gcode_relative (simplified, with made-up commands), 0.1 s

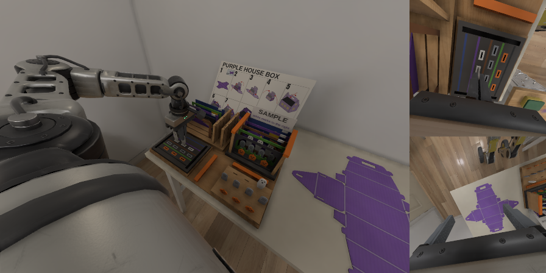R 342 -316 427, 0 0 -100, 0 100 0, 110. L 334 401 76, -4 -1 -100, -99 -12 5, 2. Base. Head 43 45. Camera 99 55 482, 52 48 -71, 68 -73 0

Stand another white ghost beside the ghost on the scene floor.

T2 G91 G1 X-0.6 Y-0.2 Z-0.2 A-0.1 B-0.2 C0.0 S0.0
